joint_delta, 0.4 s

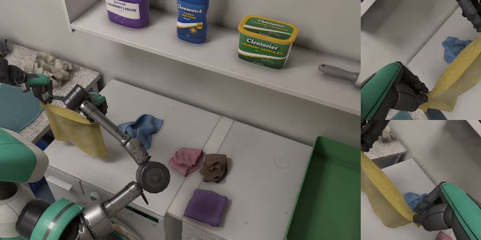R joints 113 33 -54 111 80 -105 54, 457 -45 1128, 1 1 -100, 94 33 1, 0, tips 15 37 125, 21 52 126, 3 50 126, -13 47 122, -28 49 109. L joints 109 51 -48 116 85 -104 45, 456 153 1128, 1 -1 -100, -96 28 -1, 0, tips 14 -38 125, 22 -52 126, 1 -50 126, -13 -47 121, -27 -49 109. Torso joints 161. Base. Camera -224 -719 2066, 62 30 -72, 44 -90 0

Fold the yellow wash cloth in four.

R542529469545553515546500t506543476i497475488m501489494r500501500l500500500 L530537484553546510539500t506458478i496526487m504513493r500500500l500500500 B500500500
